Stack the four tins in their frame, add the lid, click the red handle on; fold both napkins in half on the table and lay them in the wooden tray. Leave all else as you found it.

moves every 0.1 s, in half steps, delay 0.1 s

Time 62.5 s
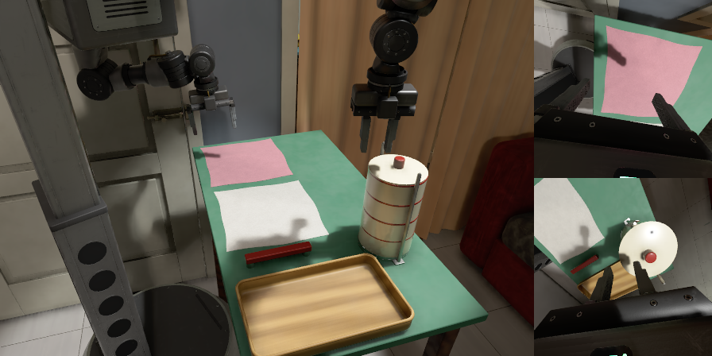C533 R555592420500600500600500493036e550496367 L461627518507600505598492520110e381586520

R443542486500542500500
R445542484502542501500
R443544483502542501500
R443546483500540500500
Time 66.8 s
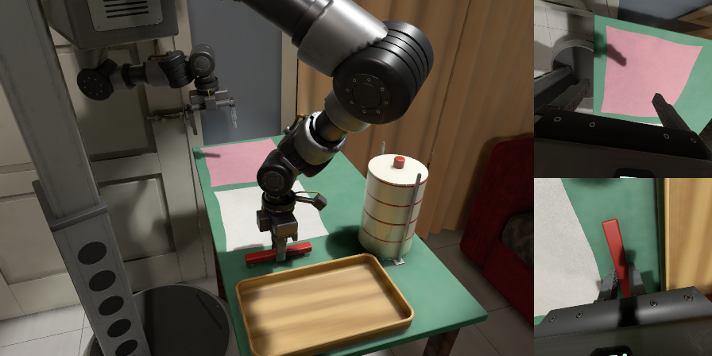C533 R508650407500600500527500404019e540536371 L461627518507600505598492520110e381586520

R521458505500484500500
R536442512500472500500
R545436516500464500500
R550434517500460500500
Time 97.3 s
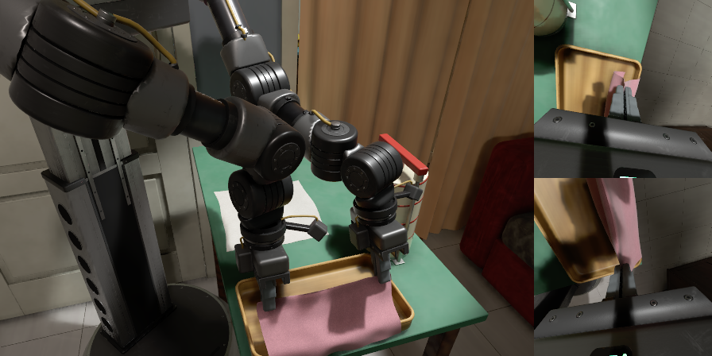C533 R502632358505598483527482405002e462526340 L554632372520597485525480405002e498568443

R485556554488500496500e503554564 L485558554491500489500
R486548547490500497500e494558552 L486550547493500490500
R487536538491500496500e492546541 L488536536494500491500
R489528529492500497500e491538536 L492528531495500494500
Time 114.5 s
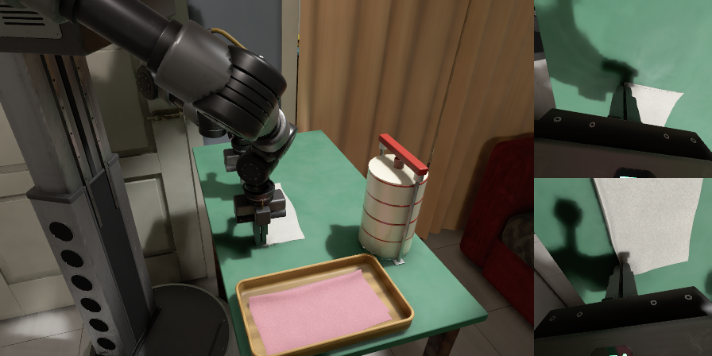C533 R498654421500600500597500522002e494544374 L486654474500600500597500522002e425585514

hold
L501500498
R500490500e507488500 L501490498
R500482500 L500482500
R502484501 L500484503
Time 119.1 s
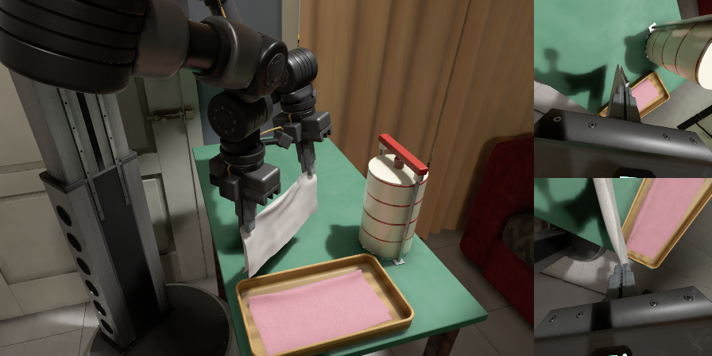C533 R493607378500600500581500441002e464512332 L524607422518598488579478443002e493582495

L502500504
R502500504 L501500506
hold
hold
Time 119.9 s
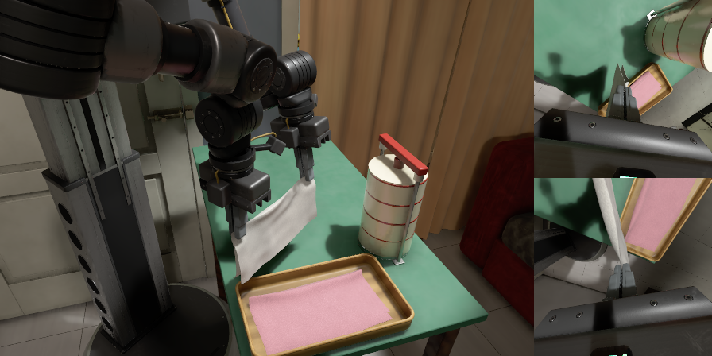C533 R490607375500600500579500438002e459512330 L523607418517598487577478440002e495582492

hold
hold
hold
hold
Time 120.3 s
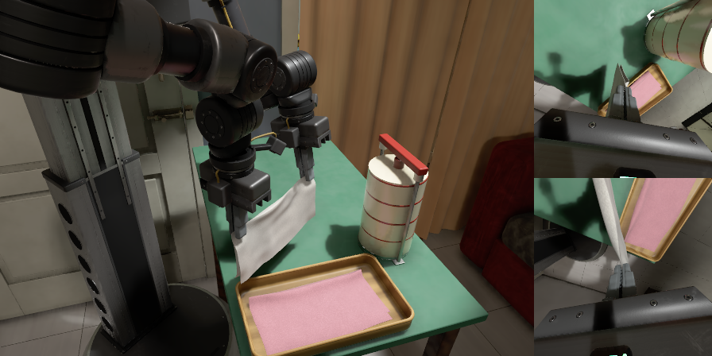C533 R490607375500600500579500438002e459512330 L523607418517598487577478440002e495582492

hold
hold
hold
hold
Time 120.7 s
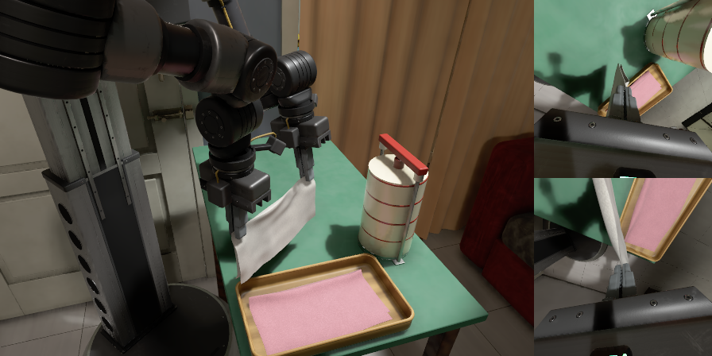C533 R490607375500600500579500438002e459512330 L523607418517598487577478440002e495582492

R504500498500510500500 L515500483501510498500
R508500496500520500500 L532500464504520498500
R515500493500532500500 L547500443505530496500
R517502490500538500500 L557500433506538495500
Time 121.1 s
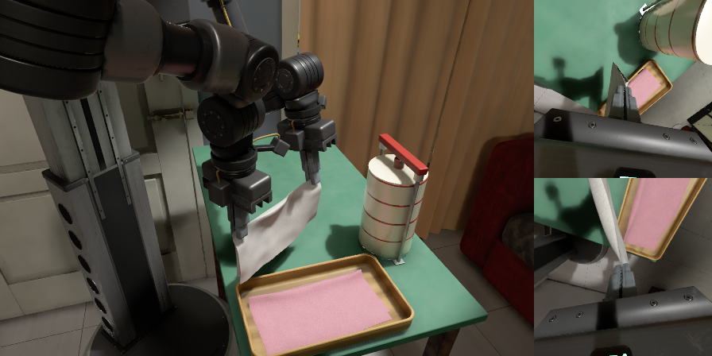C533 R491607375500600500573500432002e459513330 L527607414517598487572479433002e495582488

R519502491500542500500e504500505 L560500428508542493500
R519500491500542500500e508486506 L562500426508542493500
R520500490500542500500e506486505 L563500424506542495500
R521500485500540500500e502496501 L564502423506540495500
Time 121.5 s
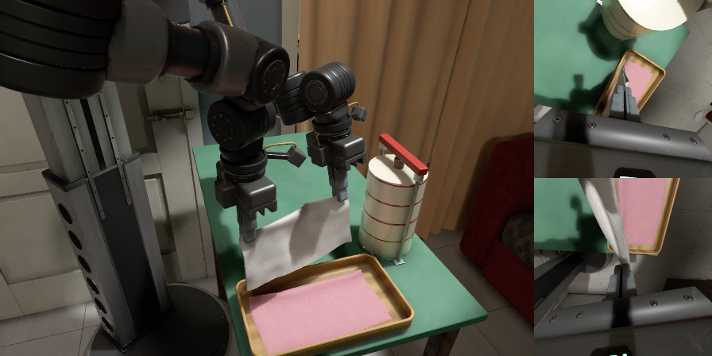C533 R495607373500600500550500414002e460512331 L539607399517598487549481415002e496580471

R521506471500534500500e493502492 L560504415505534494500
R524510451498528499500 L554508406504528495500
R526516427497518498500 L544512399502518497500
R527520413495510496500 L537518398501508498500
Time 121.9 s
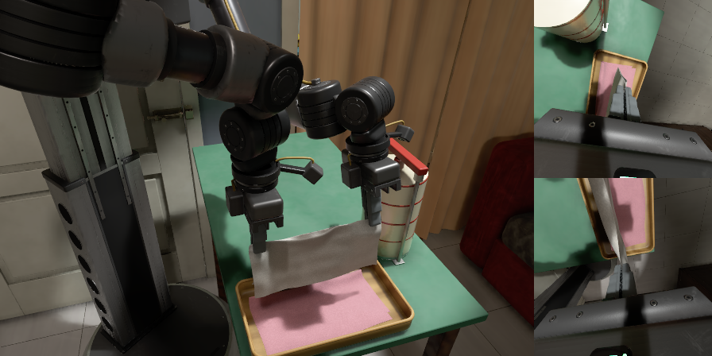C533 R500609366500600499530499405002e460512331 L551609382516598487528483406002e498573452

R525528414494502498500 L529528410501502498500
R519536430492500497500 L522536429
R510552463488500496500 L510552463500500500500
R502562494484500495500 L502562494498500499500
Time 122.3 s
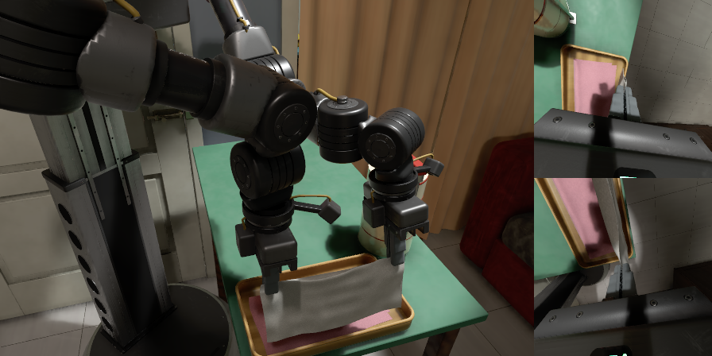C533 R504615350502600495527495404002e458514328 L556615365516598488526484405002e501561434

R494566528484500495500 L494568528496500495500
R487564548485500494500 L489566549494498491500
R485562558486500495500 L486564559493498490500
R482562559486500495500 L482562559491500489500
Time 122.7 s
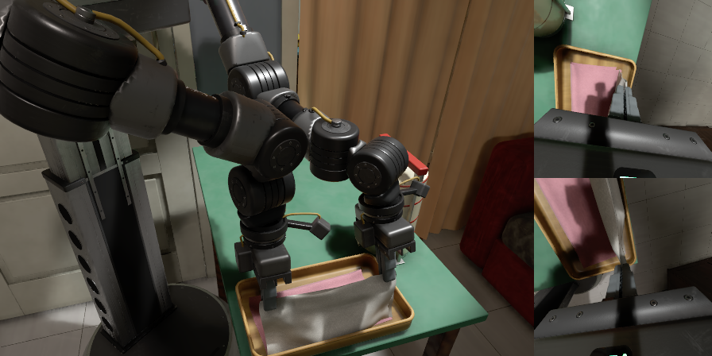C533 R503628355505599485527484405002e459524335 L555628370519597486526481405002e498564437

R483562557485500497500 L483562557493500490500
R484560555486500495500 L484562555493500490500
R486550549488500496500 L487552548494500491500
R488540541491500499500 L489542542494500491500
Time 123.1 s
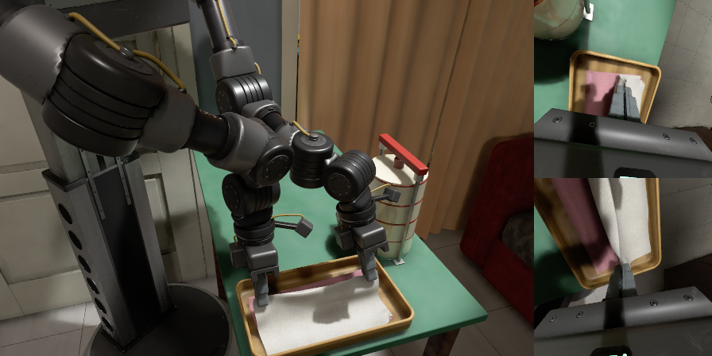C533 R500641366507597476526475407002e461534347 L552641381526595481524474406002e490575449

R491530533492500497500 L491528533494500491500
R492524529494500498500 L492524529495500494500
R494514518 L494514518496500495500
hold
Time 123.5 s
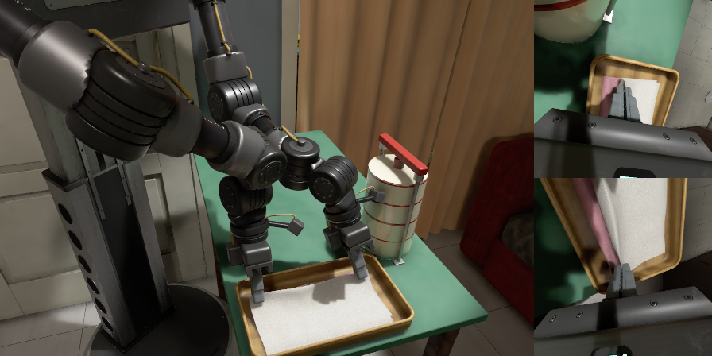C533 R498647373508595471526470408002e461541357 L550646388531592477523470407002e484579457

hold
hold
hold
hold
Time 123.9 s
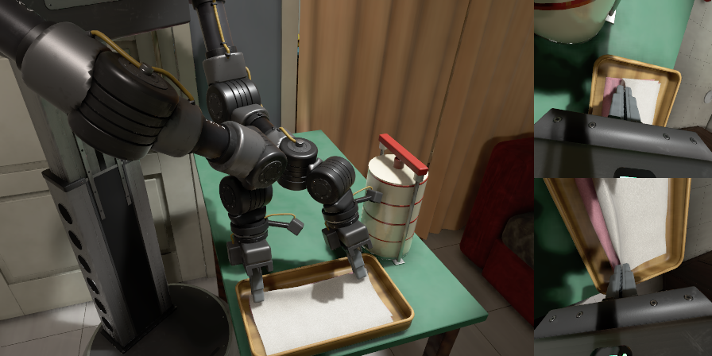C533 R498647373508595471526470408002e461541358 L550647388532592477522469407002e483580458

hold
R498500503498500499516 L499500502500500500516
R496500505 L499500504
R496494509502500501500 L497492510500500503500
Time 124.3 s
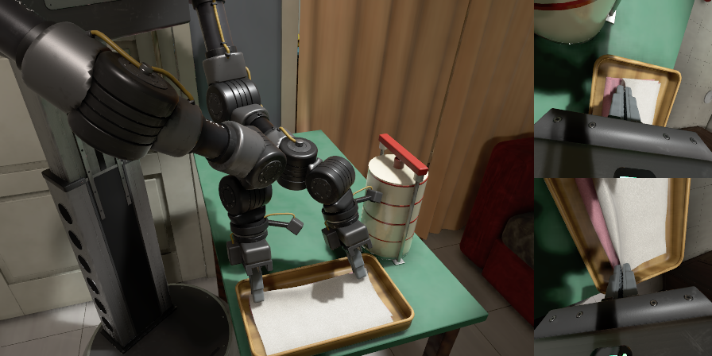C533 R498647374509595470526469409010e461541358 L550647388532592477522469407002e483580458

R496482512503500502500 L495482514504500505500
R497470515508500503500 L495472516507500508500
R495462516512500504540 L495462516509500511540
R491450513518498506540 L490450517513498519540
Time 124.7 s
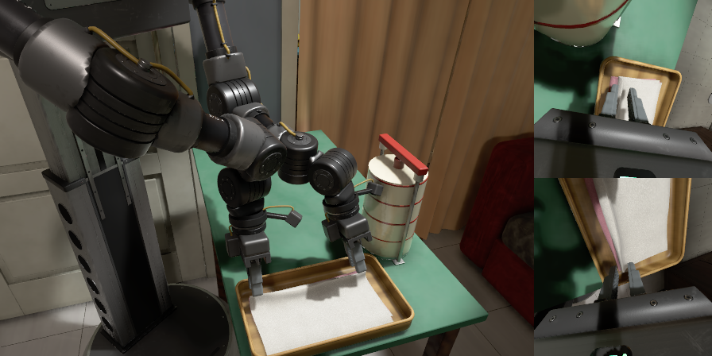C533 R497643376507596474527473408025e461540357 L549643391528594480524473407025e483581459

R479444512522494507540 L480442520515494523540
R459442512522488507540 L462442539515488523540
R439446520520484507539 L443446560512484521539
R429448525517480507500 L431448571510480517500
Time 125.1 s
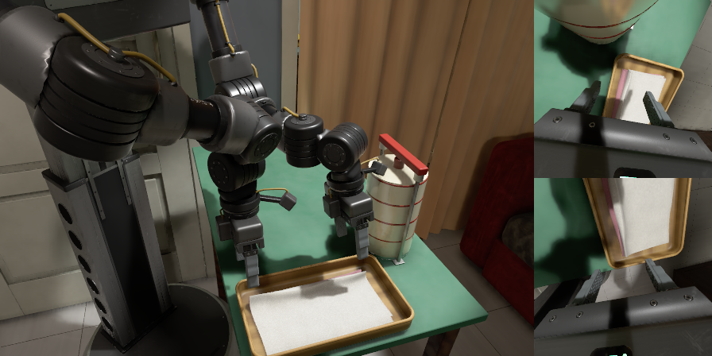C533 R491632379504599488533487406082e460534345 L544632397515598490532486406083e487580461

R431450526517480507500 L434450570508480516500
R443458520512484507500e490472463 L445460559507484515500
R458470514511488505500e502464477 L460472540506488512500e497506535
R478486506e507472490 L479486522
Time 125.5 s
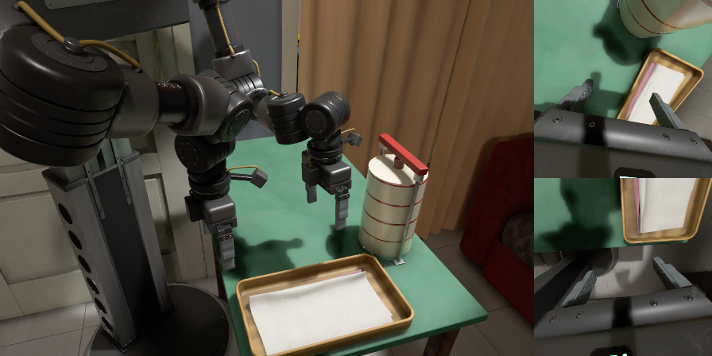C533 R478622384501600498544498410100e455530334 L532622410506600496544493410100e487583473

R492496501
hold
hold
hold
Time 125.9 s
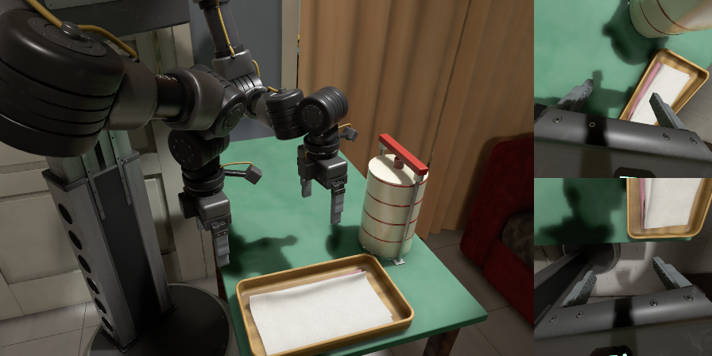C533 R477621384500600500546500411100e456526333 L530621412504600497545496411100e487583475

hold
hold
hold
hold
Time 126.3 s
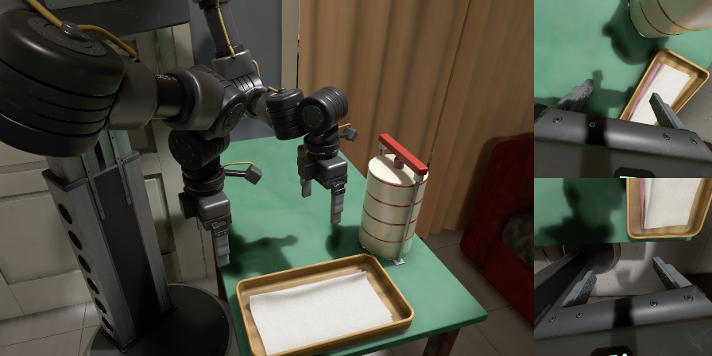C533 R477621384500600500546500411100e456526333 L530621412504600497545496411100e487583475

hold
